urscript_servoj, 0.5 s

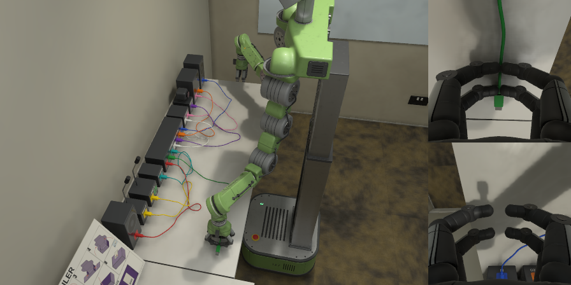R joints 50 -3 39 70 130 134 -10, 356 -520 926, 0 0 -100, -1 100 0, 14, tips 19 -15 131, 18 15 131, -18 15 131, -18 -15 131. L joints 66 1 15 85 135 127 71, 244 557 868, 0 0 -100, -100 -3 0, 0, tips 18 8 132, 18 -7 132, -18 -8 131, -18 8 131. Torso joints 824. Base. Camera 17 1361 2249, 20 -69 -70, -97 -24 -4
servoj([0.8673, -0.0556, 0.6870, 1.2193, 2.2774, 2.3370, -0.1695]) # right
rq_move(226) # right
set_thumb([0.019, -0.015, 0.131]) # right
set_index([0.018, 0.015, 0.131]) # right
set_middle([-0.018, 0.015, 0.131]) # right
set_ring([-0.018, -0.015, 0.131]) # right
servoj([1.1452, 0.0258, 0.2681, 1.4851, 2.3509, 2.2208, 1.2406]) # left
rq_move(255) # left
set_thumb([0.018, 0.008, 0.132]) # left
set_index([0.018, -0.007, 0.132]) # left
set_middle([-0.018, -0.008, 0.131]) # left
set_ring([-0.018, 0.008, 0.131]) # left
set_torso([0.824])
set_base([0.000, 0.000, 0.0000])

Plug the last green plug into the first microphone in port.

servoj([0.8678, -0.0551, 0.6863, 1.2191, 2.2782, 2.3362, -0.1693]) # right
rq_move(225) # right
set_thumb([0.019, -0.015, 0.130]) # right
set_index([0.018, 0.015, 0.130]) # right
set_middle([-0.018, 0.015, 0.130]) # right
set_ring([-0.018, -0.015, 0.130]) # right
servoj([1.1387, 0.0148, 0.3017, 1.5002, 2.3075, 2.2869, 1.2000]) # left
rq_move(254) # left
set_thumb([0.018, 0.003, 0.128]) # left
set_index([0.018, 0.001, 0.128]) # left
set_middle([-0.018, -0.003, 0.128]) # left
set_ring([-0.018, 0.003, 0.128]) # left
set_base([0.000, 0.000, 0.0002])
